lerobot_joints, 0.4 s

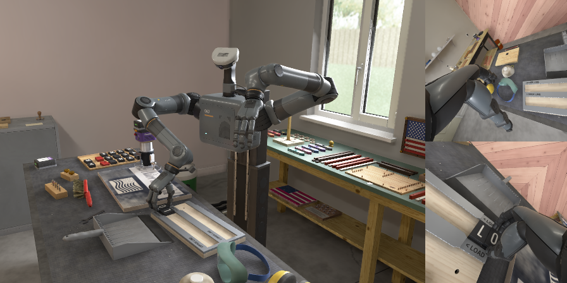R joints 92 27 -103 105 50 -74 117, 530 84 40, -2 -1 -100, 99 -12 -1, 42, tips 17 16 123, 26 75 124, 6 75 125, -13 42 57. L joints 69 133 -51 115 -77 70 -145, 427 412 358, 0 1 -100, -90 -43 -1, 96, tips 17 13 122, 29 -106 123, 6 -107 125, -18 -107 121. Torso joints 701. Base. Camera 1333 1165 674, -68 -68 -27, -71 71 1
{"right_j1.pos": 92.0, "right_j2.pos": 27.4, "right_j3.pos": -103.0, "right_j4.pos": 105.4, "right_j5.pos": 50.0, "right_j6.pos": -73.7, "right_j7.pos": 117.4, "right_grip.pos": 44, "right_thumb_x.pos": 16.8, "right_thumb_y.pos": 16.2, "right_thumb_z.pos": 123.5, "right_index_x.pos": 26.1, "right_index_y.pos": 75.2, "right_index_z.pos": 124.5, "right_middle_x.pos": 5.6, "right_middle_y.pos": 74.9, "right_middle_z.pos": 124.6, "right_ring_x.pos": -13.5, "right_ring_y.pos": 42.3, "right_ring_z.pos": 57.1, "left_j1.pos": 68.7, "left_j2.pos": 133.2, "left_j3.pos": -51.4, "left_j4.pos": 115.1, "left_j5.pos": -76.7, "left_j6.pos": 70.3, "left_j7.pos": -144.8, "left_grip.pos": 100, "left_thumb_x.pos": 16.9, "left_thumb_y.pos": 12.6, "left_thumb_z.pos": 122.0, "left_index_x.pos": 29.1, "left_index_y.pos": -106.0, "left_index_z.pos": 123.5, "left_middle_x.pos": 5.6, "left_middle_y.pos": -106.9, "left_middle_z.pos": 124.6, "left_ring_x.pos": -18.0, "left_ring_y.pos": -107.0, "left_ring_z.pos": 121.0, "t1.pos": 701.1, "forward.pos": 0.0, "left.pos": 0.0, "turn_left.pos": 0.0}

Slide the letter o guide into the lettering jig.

{"right_j1.pos": 91.8, "right_j2.pos": 23.8, "right_j3.pos": -102.8, "right_j4.pos": 102.7, "right_j5.pos": 48.6, "right_j6.pos": -75.1, "right_j7.pos": 118.7, "right_grip.pos": 29, "right_thumb_x.pos": 18.8, "right_thumb_y.pos": 30.2, "right_thumb_z.pos": 121.4, "right_index_x.pos": 25.2, "right_index_y.pos": 69.3, "right_index_z.pos": 123.6, "right_middle_x.pos": 5.6, "right_middle_y.pos": 67.9, "right_middle_z.pos": 122.3, "right_ring_x.pos": -13.4, "right_ring_y.pos": 42.8, "right_ring_z.pos": 56.6, "left_j1.pos": 68.8, "left_j2.pos": 133.2, "left_j3.pos": -51.4, "left_j4.pos": 115.2, "left_j5.pos": -76.6, "left_j6.pos": 70.3, "left_j7.pos": -144.8, "left_grip.pos": 100, "left_thumb_x.pos": 16.8, "left_thumb_y.pos": 12.6, "left_thumb_z.pos": 122.0, "left_index_x.pos": 29.1, "left_index_y.pos": -106.0, "left_index_z.pos": 123.5, "left_middle_x.pos": 5.6, "left_middle_y.pos": -106.9, "left_middle_z.pos": 124.6, "left_ring_x.pos": -18.0, "left_ring_y.pos": -107.0, "left_ring_z.pos": 121.0, "t1.pos": 701.1, "forward.pos": -0.1, "left.pos": 0.0, "turn_left.pos": 0.0}
